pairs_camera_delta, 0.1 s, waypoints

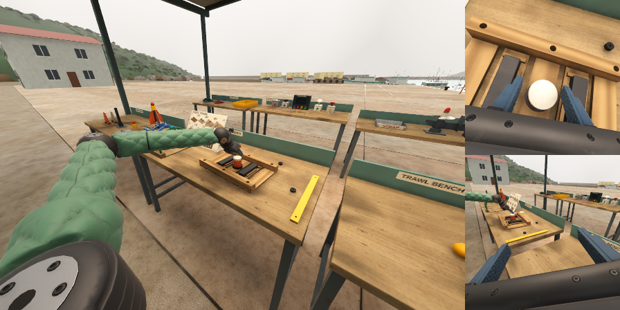R 679 140 132, -32 -36 88, 91 -38 17, 110. L 26 -14 979, 41 42 81, 79 27 -55, 63. Base. Head 37 26. Camera 541, 0 -89 -45

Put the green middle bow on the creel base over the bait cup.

R: position x=+0 y=+0 z=+0 rotation rx=+0.0 ry=+0.0 rz=-0.1 | L: position x=-63 y=-43 z=+10 rotation rx=-0.1 ry=-0.6 rz=-0.2 | base forward=+0 left=+0 turn_left=+0.0 | head pan=-0.2 tilt=+0.1
